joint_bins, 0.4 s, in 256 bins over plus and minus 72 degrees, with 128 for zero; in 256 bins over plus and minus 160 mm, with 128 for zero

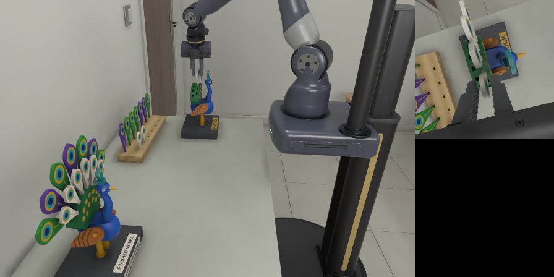R joints 23 32 93 -13 52 76, 450 -204 1021, -1 -19 -98, -100 1 1, 20. Torso joints 576. Base. Camera 297 1065 1392, 8 -88 -46, -100 -9 0

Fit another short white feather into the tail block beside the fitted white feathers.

125 123 125 129 137 128 47 128 128 128 128
